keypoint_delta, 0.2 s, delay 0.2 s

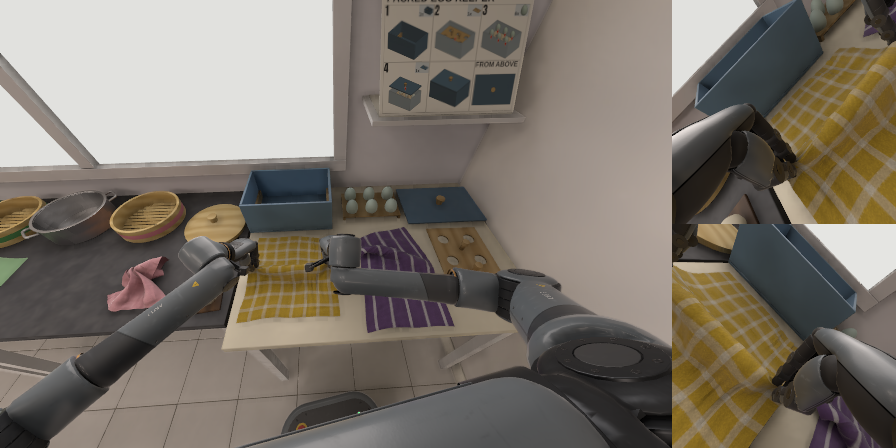R -23 617 398, 1 100 -1, -28 1 96, 0, tips 16 34 124, 24 50 125, 6 51 125, -13 41 57. L -264 617 386, 0 100 0, -22 0 -98, 0, tips 16 -34 124, 24 -49 125, 6 -50 124, -13 -41 58. Base. Camera 1458, 0 74 67, 100 0 0

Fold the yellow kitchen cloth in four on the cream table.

R486436547503499499502499499t502516495i499492497m500493496r500501499 L487435544500499499500499499t502483495i499508497m500504498r500499499 B500500500
